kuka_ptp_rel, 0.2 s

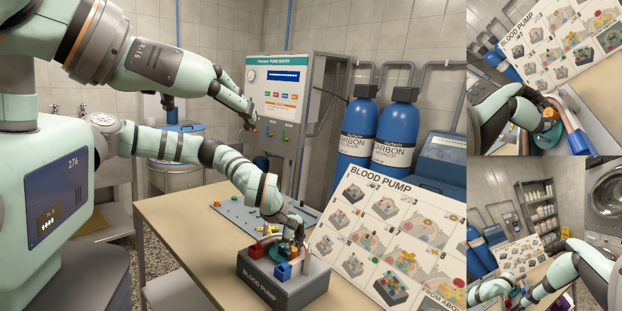R joints 74 91 -12 133 -108 83 -91, 374 -156 475, 22 80 -56, 96 -29 -4, 81, tips 13 -10 103, 18 89 104, 3 90 105. L joints 78 36 -67 93 87 -128 160, 564 107 119, 10 -5 -99, -70 -71 -3, 14, tips 13 -25 104, 19 -52 105, 5 -52 105. Torso joints 266. Base. Camera 402 -474 516, 1 96 -28, 100 0 5

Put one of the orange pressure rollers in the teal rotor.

L: PTP_REL {A1 -0.49, A2 -0.16, A3 -0.16, A4 -0.13, A5 -0.80, A6 0.52, A7 -0.21}
L: GRIP(0.1)
